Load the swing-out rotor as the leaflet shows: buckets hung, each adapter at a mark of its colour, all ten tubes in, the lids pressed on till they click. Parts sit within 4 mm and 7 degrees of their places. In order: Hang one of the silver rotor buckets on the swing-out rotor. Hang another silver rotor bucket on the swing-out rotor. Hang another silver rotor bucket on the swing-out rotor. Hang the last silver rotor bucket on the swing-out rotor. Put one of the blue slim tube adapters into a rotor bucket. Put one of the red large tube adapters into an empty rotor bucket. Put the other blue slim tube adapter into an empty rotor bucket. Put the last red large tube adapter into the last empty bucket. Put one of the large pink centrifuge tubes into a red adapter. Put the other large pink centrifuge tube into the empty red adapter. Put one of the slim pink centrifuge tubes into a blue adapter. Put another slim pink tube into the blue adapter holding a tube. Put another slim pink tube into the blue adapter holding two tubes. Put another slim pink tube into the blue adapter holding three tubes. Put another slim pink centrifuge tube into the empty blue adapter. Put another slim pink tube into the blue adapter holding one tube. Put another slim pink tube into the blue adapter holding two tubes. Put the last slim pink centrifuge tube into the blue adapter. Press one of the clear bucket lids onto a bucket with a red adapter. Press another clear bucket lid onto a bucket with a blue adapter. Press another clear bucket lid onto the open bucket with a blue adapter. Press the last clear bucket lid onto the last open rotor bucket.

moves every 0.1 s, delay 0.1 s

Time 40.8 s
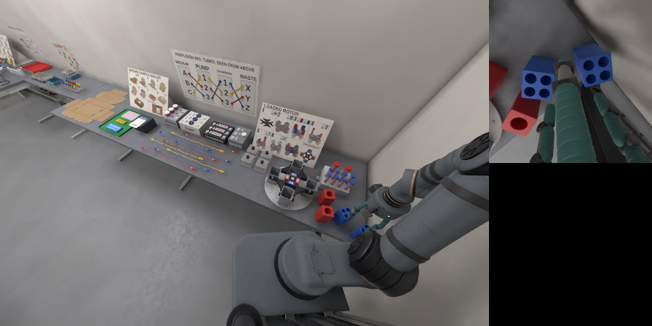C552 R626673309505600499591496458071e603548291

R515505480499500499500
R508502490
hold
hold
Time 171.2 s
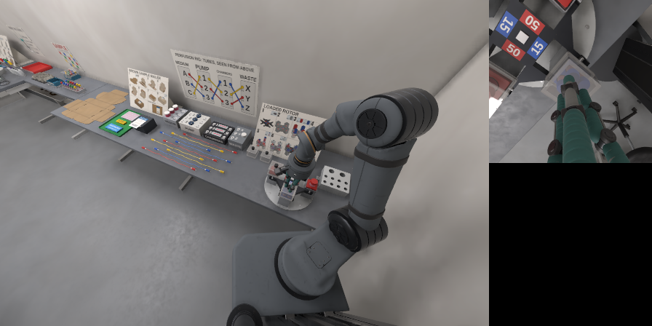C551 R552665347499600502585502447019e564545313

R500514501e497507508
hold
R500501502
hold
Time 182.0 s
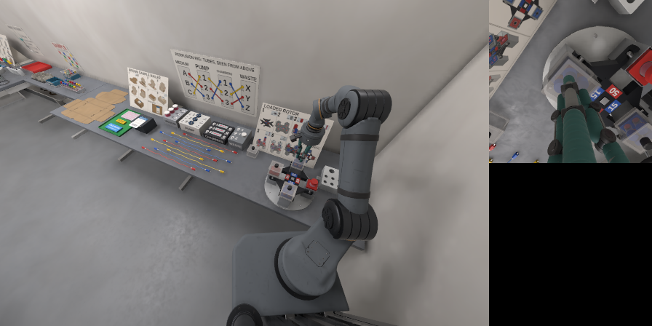C552 R574665391499600501584502445023e572559341

R500500500
R500499500
R500490500
R499479501
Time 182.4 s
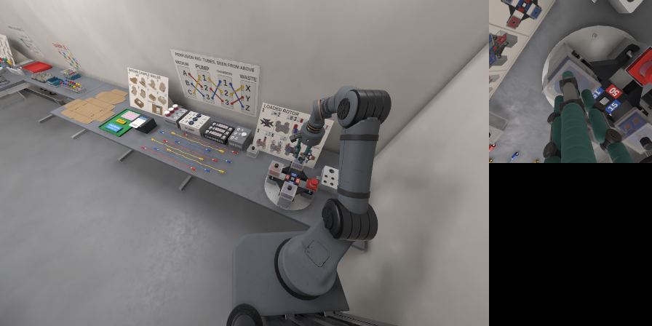C552 R574665391499600501584502445031e572559341

R493473505
R485475510
R474490518
R464506524
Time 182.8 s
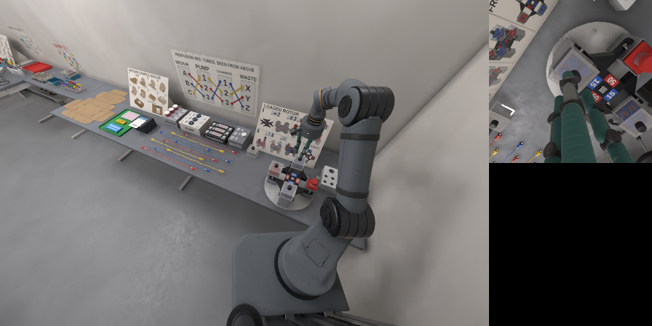C552 R571655393499600501584502445031e570556339

R459517528
R458520529
R458521529501500499500
R458521529
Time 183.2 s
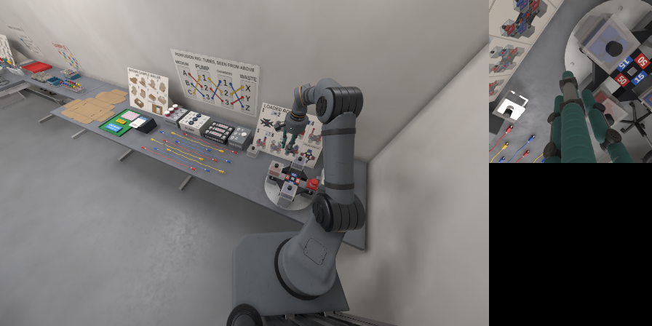C552 R555660404499600500584501445031e560563350

R458521529
R458521530
R458521530
R458521530501500500500
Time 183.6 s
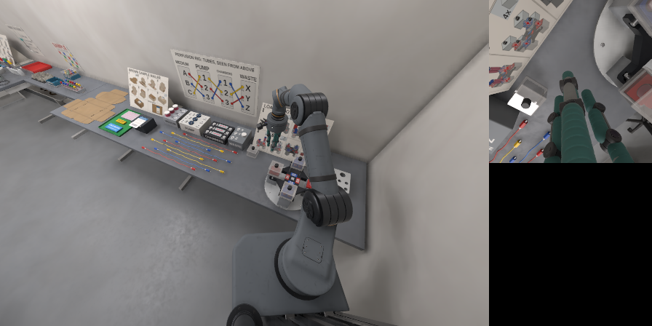C552 R537669417499600500583501445031e546574362

R459521529
R461520528
R468516523
R478511516
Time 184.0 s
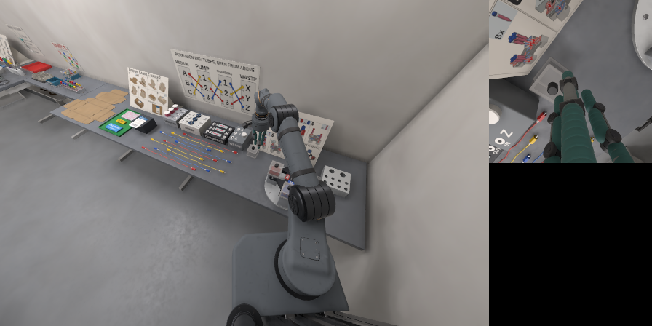C552 R519677429499600500583500445031e532591372

R490505509
hold
hold
hold
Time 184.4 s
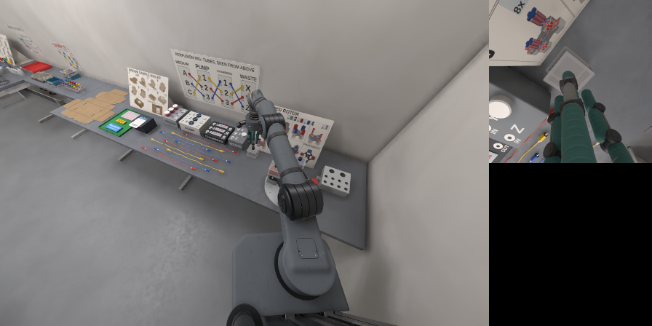C552 R513680433499600501584501445031e525600375

R500509500
R500518500500500499500
R500522500
R500518501501500500482
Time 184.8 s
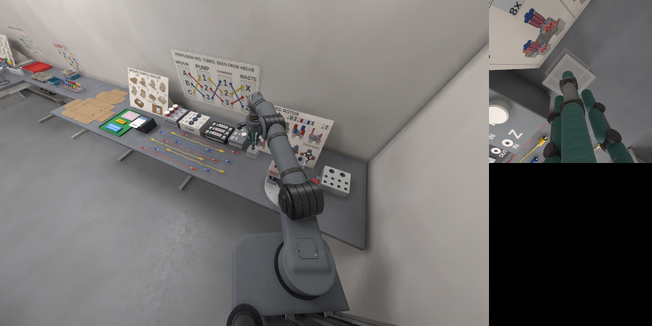C552 R513684433500600501583500445031e525602375

R501512501
R501505500500500500500
hold
hold
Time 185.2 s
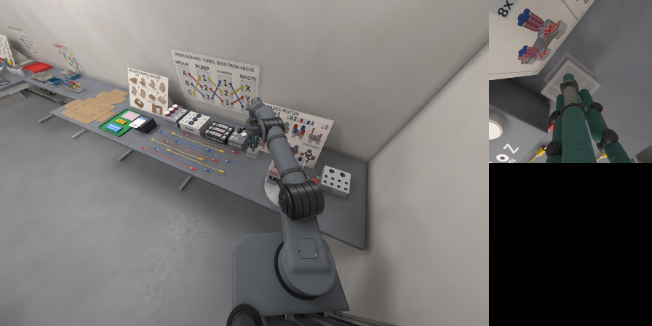C552 R514690433500600501583500445020e525606376

hold
R500500500500500500492
hold
hold
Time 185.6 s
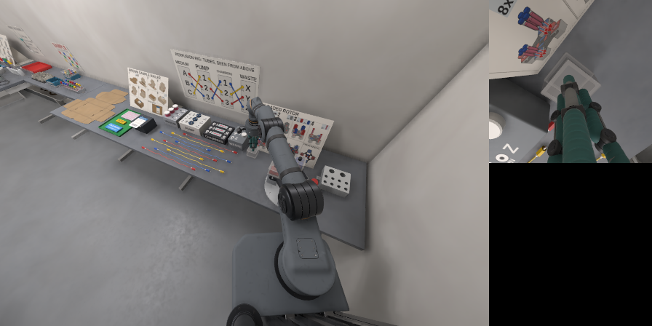C552 R513690433500600501583500445019e525606376

R500489500
R500476500
R500464499500500500504
R501457498
